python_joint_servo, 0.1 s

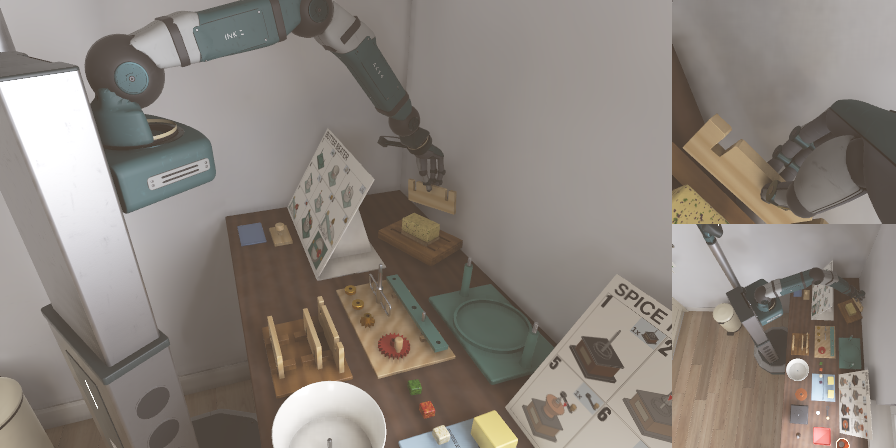R joints 18 71 70 0 -14, 729 -215 951, 0 -15 -99, 99 -13 2, 5, tips 15 36 125, 23 57 125, 6 56 125. Torso joints 848. Base. Camera -268 -723 1456, 66 57 -50, 65 -76 -2
arm.servo_j([0.320, 1.232, 1.230, 0.001, -0.244])
arm.gripper.move(0.005)
arm.move_thumb(0.015, 0.036, 0.125)
arm.move_index(0.023, 0.057, 0.125)
arm.move_middle(0.006, 0.056, 0.125)
torso.move(0.848)
base.move(0.000, 0.000, 0.000)

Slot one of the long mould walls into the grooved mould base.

arm.servo_j([0.321, 1.233, 1.229, -0.001, -0.245])
arm.gripper.move(0.000)
arm.move_thumb(0.014, 0.050, 0.120)
arm.move_index(0.022, 0.051, 0.123)
arm.move_middle(0.006, 0.048, 0.122)
